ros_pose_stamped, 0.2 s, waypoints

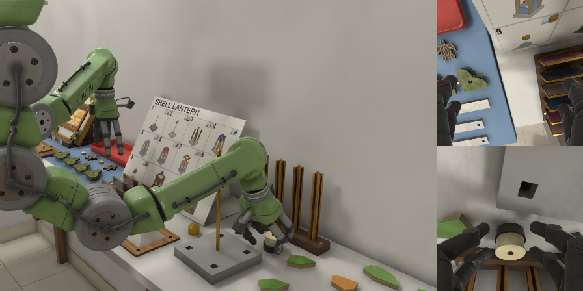R 584 -162 35, 37 16 -91, -40 92 0, 50, tips 18 -33 147, 18 33 147, -18 33 147, -18 -33 147. L 360 401 137, 0 0 -100, 0 -100 0, 126, tips 18 74 147, 18 -74 147, -18 -74 147, -18 74 147. Base. Camera 34 -927 561, 45 84 -30, 88 -47 1
right_pose: {position: {x: 0.5836, y: -0.1625, z: 0.0349}, orientation: {x: -0.202, y: 0.957, z: 0.042, w: 0.203}}
right_gripper: {position: 0.0496}
right_thumb: {thumb_x: 0.0184, thumb_y: -0.0328, thumb_z: 0.1468}
right_index: {index_x: 0.0184, index_y: 0.0328, index_z: 0.1468}
right_middle: {middle_x: -0.0184, middle_y: 0.0328, middle_z: 0.1468}
right_ring: {ring_x: -0.0184, ring_y: -0.0328, ring_z: 0.1468}
left_pose: {position: {x: 0.3599, y: 0.4009, z: 0.1370}, orientation: {x: -1.000, y: 0.000, z: 0.001, w: 0.000}}
left_gripper: {position: 0.1261}
left_thumb: {thumb_x: 0.0184, thumb_y: 0.0740, thumb_z: 0.1466}
left_index: {index_x: 0.0184, index_y: -0.0741, index_z: 0.1465}
left_middle: {middle_x: -0.0184, middle_y: -0.0741, middle_z: 0.1465}
left_ring: {ring_x: -0.0184, ring_y: 0.0741, ring_z: 0.1465}
base: {forward: 0.0000, left: 0.0000, turn_left: 0.000}

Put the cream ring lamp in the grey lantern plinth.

right_pose: {position: {x: 0.5852, y: -0.1612, z: 0.0266}, orientation: {x: -0.201, y: 0.957, z: 0.042, w: 0.205}}
right_gripper: {position: 0.0498}
right_index: {index_x: 0.0184, index_y: 0.0332, index_z: 0.1468}
right_middle: {middle_x: -0.0184, middle_y: 0.0332, middle_z: 0.1468}
right_ring: {ring_x: -0.0184, ring_y: -0.0332, ring_z: 0.1468}
left_pose: {position: {x: 0.3600, y: 0.4008, z: 0.1369}, orientation: {x: -1.000, y: 0.000, z: 0.000, w: 0.000}}
base: {forward: -0.0001, left: 0.0000, turn_left: 0.000}
